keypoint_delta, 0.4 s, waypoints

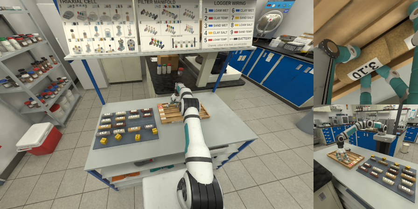R 197 765 834, -2 99 13, -16 -13 98, 33, tips 0 -26 146, 89 -29 145, 14 19 146, -14 19 146, -89 -29 145. Base. Camera 1664, 0 68 73, 100 0 0

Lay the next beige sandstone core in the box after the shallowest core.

R500502500496498513500501488t500500500i501500500m500500500r500500500l500500500 B501500500
